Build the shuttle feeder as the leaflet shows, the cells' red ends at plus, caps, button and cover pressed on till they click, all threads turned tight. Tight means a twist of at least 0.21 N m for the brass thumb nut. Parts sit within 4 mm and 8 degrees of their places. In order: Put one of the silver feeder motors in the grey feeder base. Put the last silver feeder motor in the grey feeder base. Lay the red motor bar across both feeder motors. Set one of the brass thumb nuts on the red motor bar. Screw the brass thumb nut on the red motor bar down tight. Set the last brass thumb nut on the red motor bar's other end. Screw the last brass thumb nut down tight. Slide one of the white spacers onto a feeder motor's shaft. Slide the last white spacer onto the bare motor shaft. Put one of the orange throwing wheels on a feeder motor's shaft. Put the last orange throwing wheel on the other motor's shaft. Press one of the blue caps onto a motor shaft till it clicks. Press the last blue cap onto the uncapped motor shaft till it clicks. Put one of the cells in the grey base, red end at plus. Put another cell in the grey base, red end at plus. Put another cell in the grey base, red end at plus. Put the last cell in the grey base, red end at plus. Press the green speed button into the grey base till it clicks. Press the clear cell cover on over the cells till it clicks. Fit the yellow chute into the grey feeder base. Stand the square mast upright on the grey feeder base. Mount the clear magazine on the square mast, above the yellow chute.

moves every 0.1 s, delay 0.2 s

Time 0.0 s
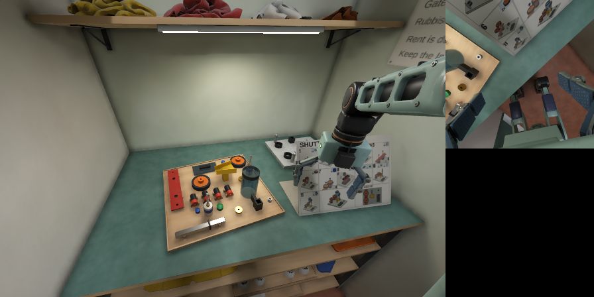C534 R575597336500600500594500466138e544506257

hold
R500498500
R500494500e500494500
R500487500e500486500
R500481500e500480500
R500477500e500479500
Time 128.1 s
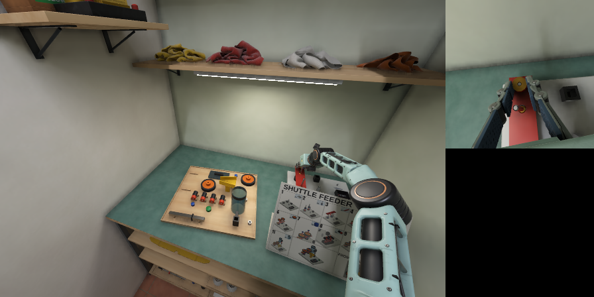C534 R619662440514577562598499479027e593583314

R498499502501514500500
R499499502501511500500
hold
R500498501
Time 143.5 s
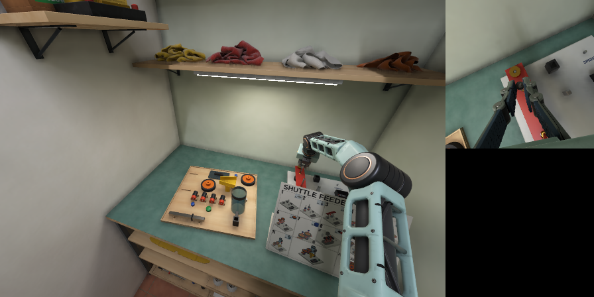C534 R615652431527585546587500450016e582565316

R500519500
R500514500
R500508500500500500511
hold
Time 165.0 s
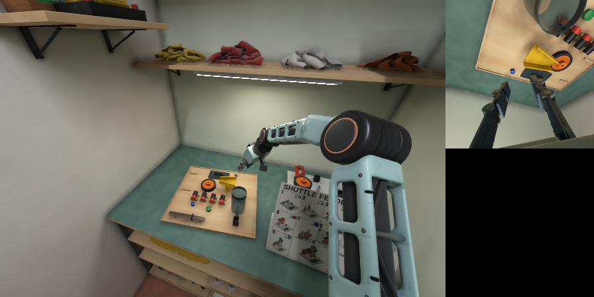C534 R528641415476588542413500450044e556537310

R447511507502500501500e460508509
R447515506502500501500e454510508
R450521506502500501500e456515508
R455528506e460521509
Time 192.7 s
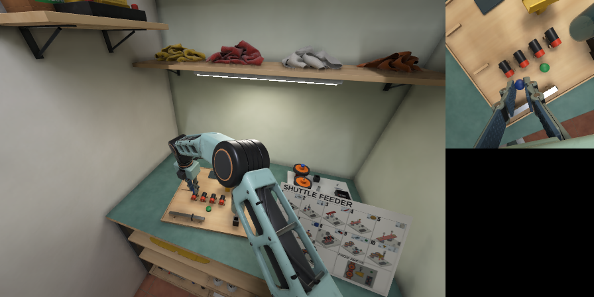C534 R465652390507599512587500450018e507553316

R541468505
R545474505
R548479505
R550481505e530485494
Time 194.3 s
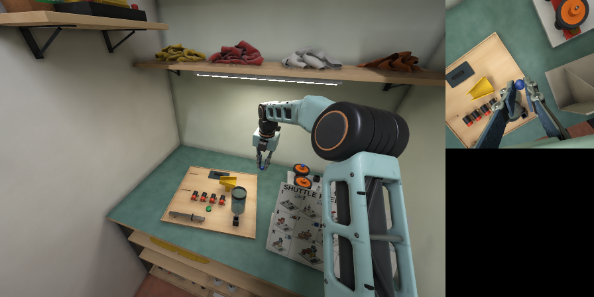C534 R549625399507599511587499450018e550532306

R552503506
R553505506
R552507505
R551509505e526518506
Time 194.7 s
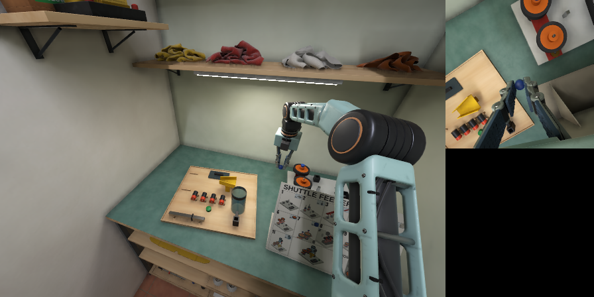C534 R572626401507599511587500450018e559536308

R551512506e526522507
R548517506
R541524505
R532528504
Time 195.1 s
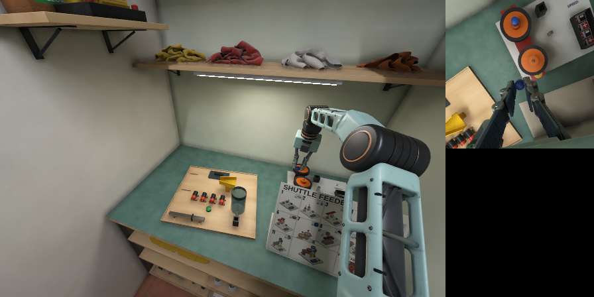C534 R595630403507599511587500450018e570544311

R519525502
R507518501
R501509500
hold
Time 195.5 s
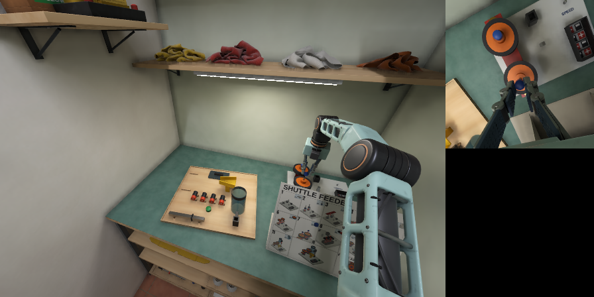C534 R606641405507599511587500450018e576554314

R500500500
hold
R500501500
R499506500
R499511500
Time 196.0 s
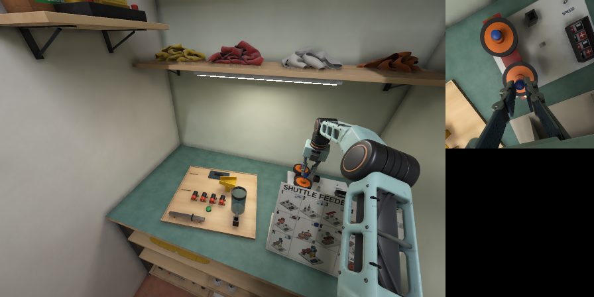C534 R607643405508599512586499450018e577555314

R499512500
R500509500
R500507501
R500506500
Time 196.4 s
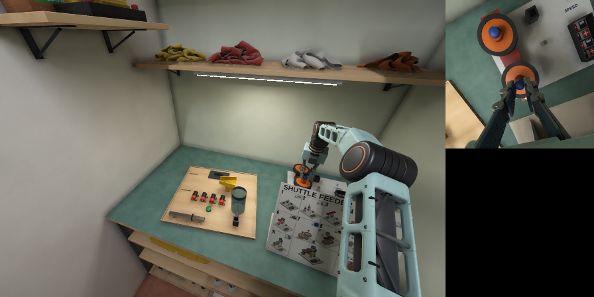C534 R606647405507599511586499450018e577556315

hold
hold
hold
hold
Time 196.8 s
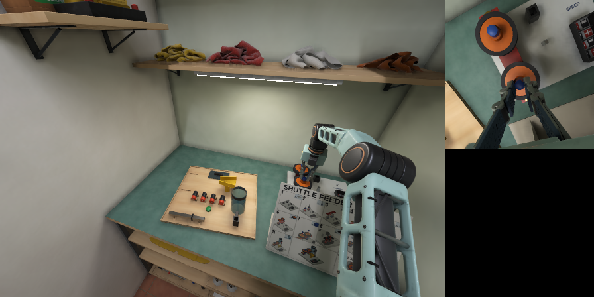C534 R606649405508599512586499450018e577557315

R500505500
R500509500
R500513500
R500516500
hold
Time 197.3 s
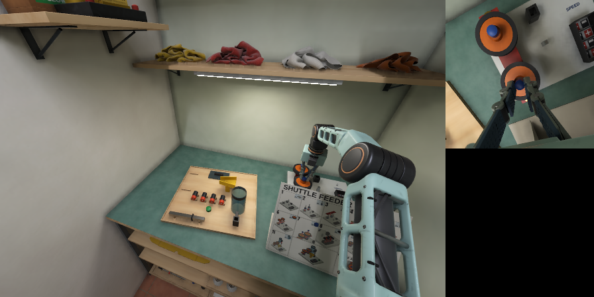C534 R607649405508599512586499450018e577557316

hold
R499509499
R500504499
R500500499
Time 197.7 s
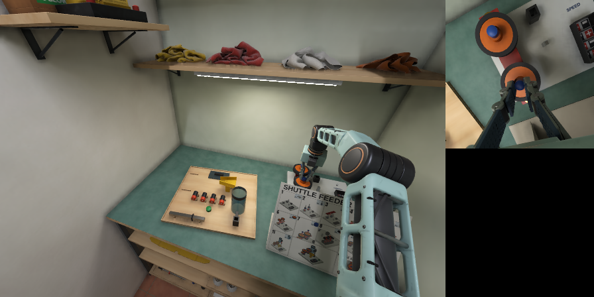C534 R607650406508599513586500450018e577557316

R500497500
R500496500
hold
hold
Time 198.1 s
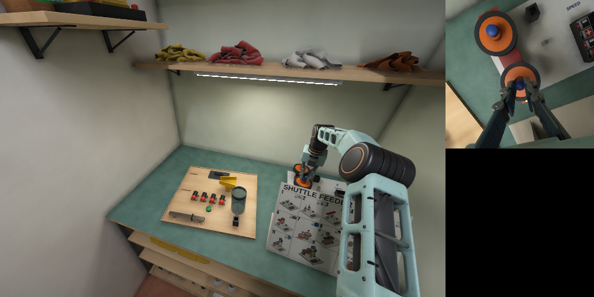C534 R606650405507599511586499450018e577557315

R500496500500500500511
hold
hold
hold
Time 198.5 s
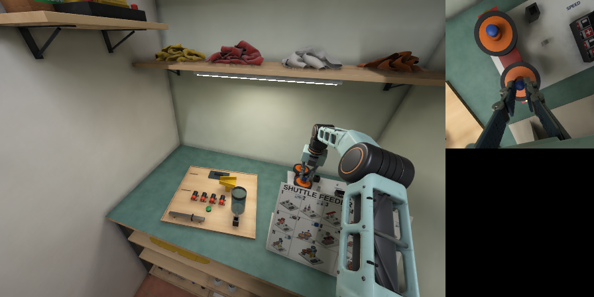C534 R606649405507599511586499450021e577557315

hold
hold
hold
hold
R500492500
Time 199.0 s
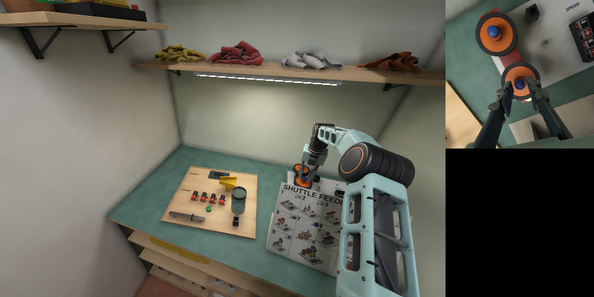C534 R606649405507599511586499450029e577557315

R497482500
R487473499
R475471497500501500500
R462476496500506501500
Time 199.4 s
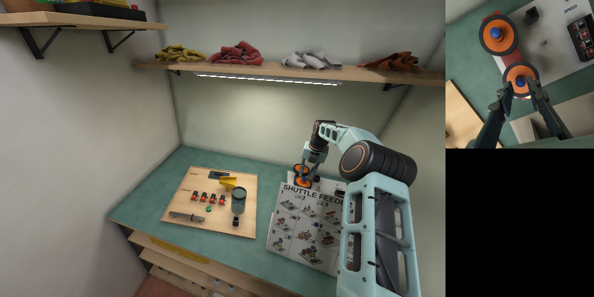C534 R605644405507599511586499450029e576556315

R453482495499511501505
R449489495498514501500
R447493495498516501513
R448496495498517501500
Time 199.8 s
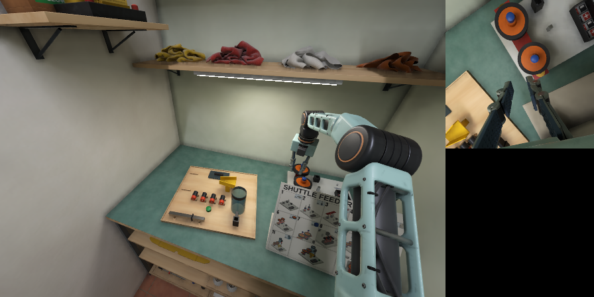C534 R588634403508599510580500440032e568545312

R450497495498517502511
R451499495498518502500
R452500495499518502510e480497501
R454500495499517502500
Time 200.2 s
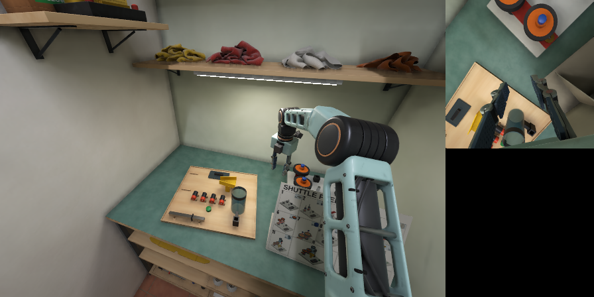C534 R566632401508599506562500422051e556540312

R455501495499517502506
R454503496499518502500
R454504496499518502503
R455505495499518502500
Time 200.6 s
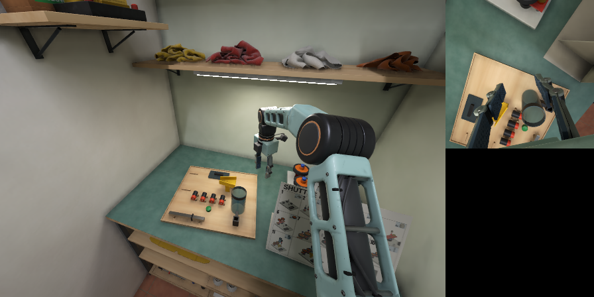C534 R545632399507600503539500408063e547538313

R455507495499517502500
R453510495500517503500
R452513496500518503500
R453518495500517502500
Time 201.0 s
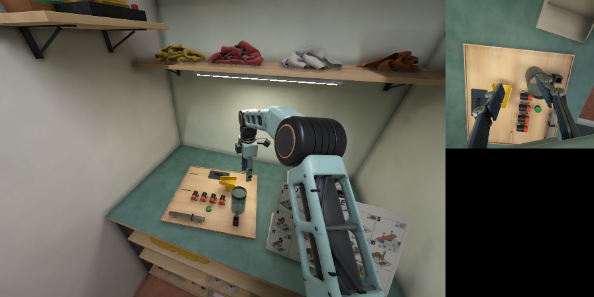C534 R525635397504600500513499401066e537540314

R454524496500516502500
R459532496500514502500
R467539497501512501500
R477542498501507501500
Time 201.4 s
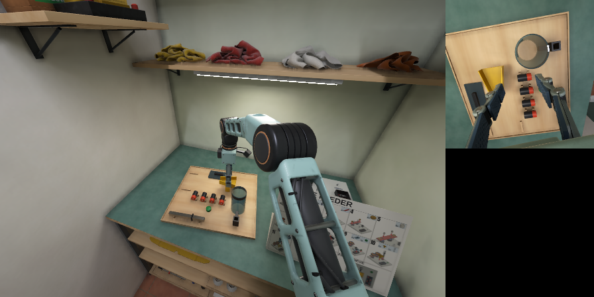C534 R507642396502600499490499400066e527543316

R487540499
R495532500
R499521500
R500509500
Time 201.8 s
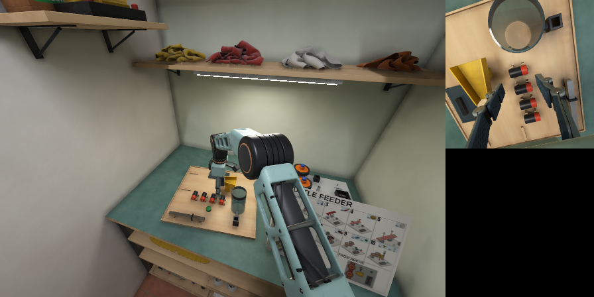C534 R497660395501600499479500402066e520552320

hold
hold
hold
R500506500
R500513500e503507504
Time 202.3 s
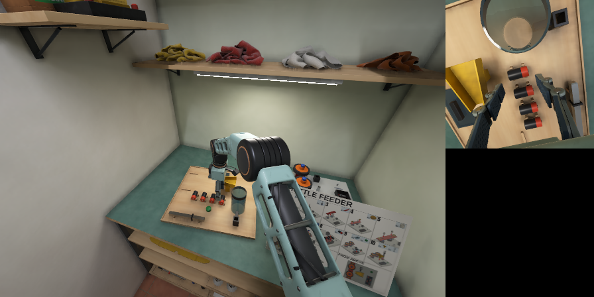C534 R496665395500600500479500402066e519554321

R500517500
R500516500
R499512500
R500508500
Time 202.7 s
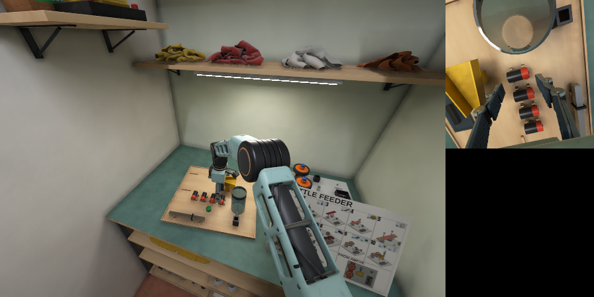C534 R496669395500600500479500402066e520557322

R500504500
hold
R500500500
R500500500500500500460
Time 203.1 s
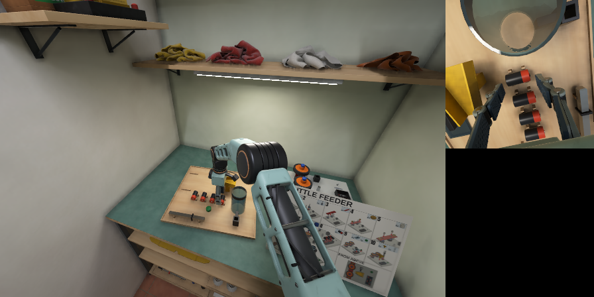C534 R496674395500600500479500402066e520559323

R500500500500500500460
R500500500500500500460
R500500500500500500460
R500500500500500500490
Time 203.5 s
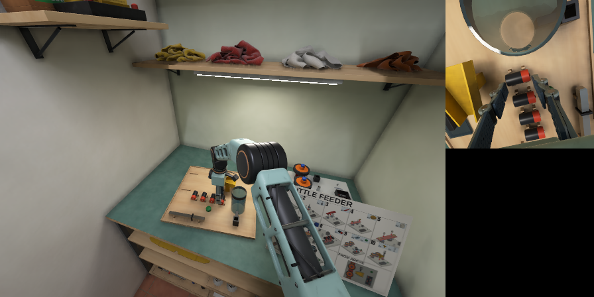C534 R496674395500600500479500402049e520559323

R500500500500500500490
R500500500500500500490
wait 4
R500491500
R500481500
R500468500
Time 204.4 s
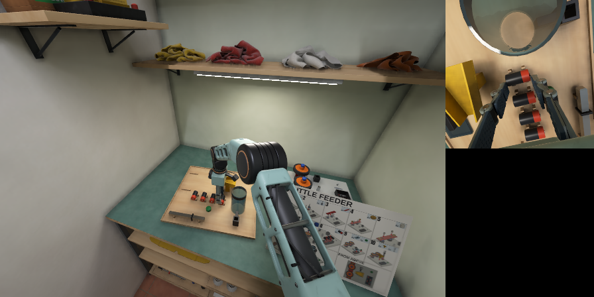C534 R496674395500600500479500402049e520559323

R500459499
R500451500
R501447500
R507450500
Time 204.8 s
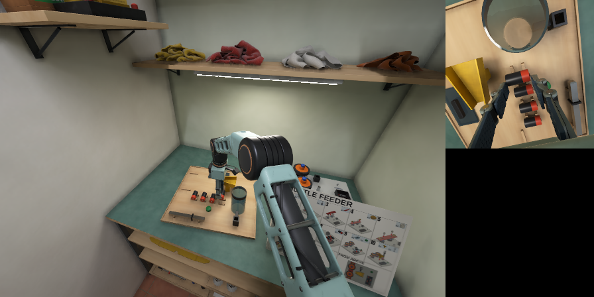C534 R496661395500600500479500402049e520552320

R516456500
R532471501499501500500
R546484501499503501500
R552494502500507502500
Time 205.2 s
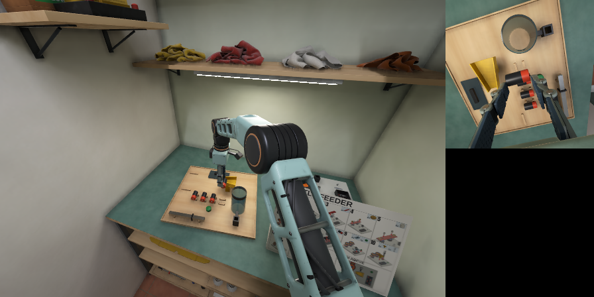C534 R499640395500600500479500402049e523542314

R553496502501511503500
R553497501501513504500e531490495
R553497502502515504500e531492495
R554497502502516504500
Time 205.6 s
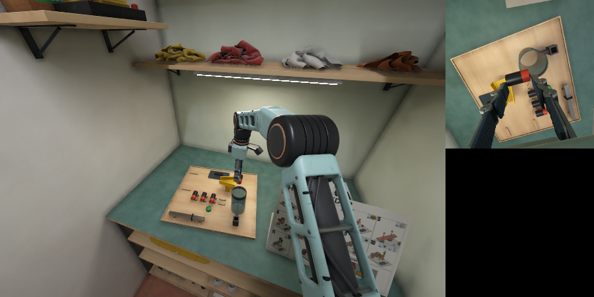C534 R518636395498600500472500404049e534537312

R551499501502517504500
R549499502503517504500
R548499502503517504500
R548499502503517504500
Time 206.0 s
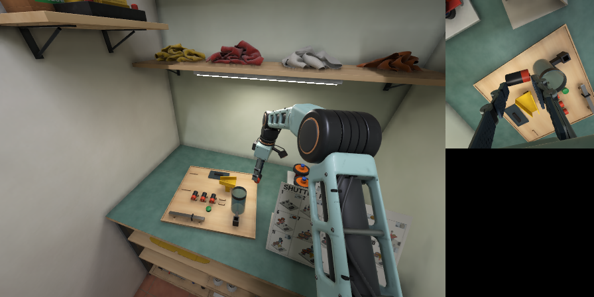C534 R544635396491599505448500415049e546535310

R546500502504517503500
R545501501504517503500
R543501501504517503500
R543501502505517503500
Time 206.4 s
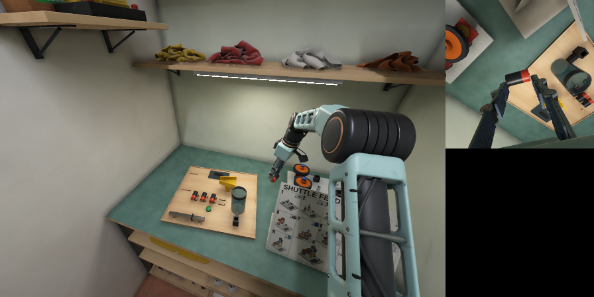C534 R564635396488598513427500431049e555534307

R543501502505517502500
R544500502505517502500
R544501502505517502500
R545502501505517502500
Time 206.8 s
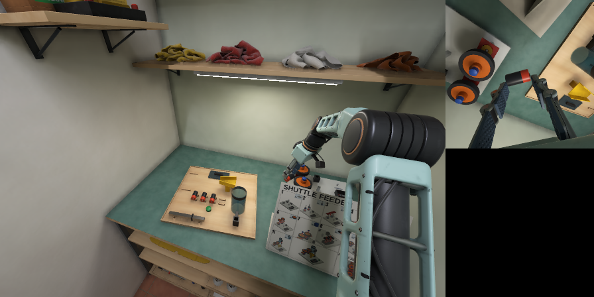C534 R583635397488597523412500452049e563534305

R545502502505517501500
R545502502505518501500
R547504502506518500500
R548505501506517500500
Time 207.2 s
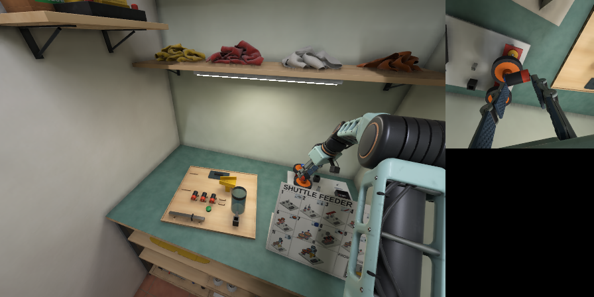C534 R603636397492594532403500476049e569536304

R551505501506517500500
R551507502505517499500e519513501
R552510502505517499500e519516502
R552512502505515499500
